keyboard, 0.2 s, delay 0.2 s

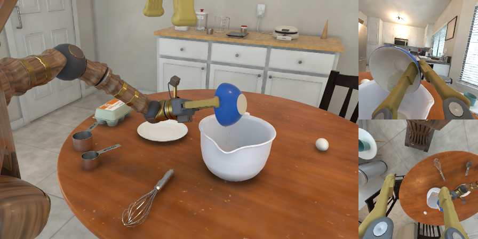R -15 36 431, 0 100 0, -39 0 92, 100. L 111 305 805, 86 -32 -40, -50 -36 -79, 4. Camera 553, 1 41 91, 100 -3 0

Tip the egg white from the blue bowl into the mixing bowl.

L> x3
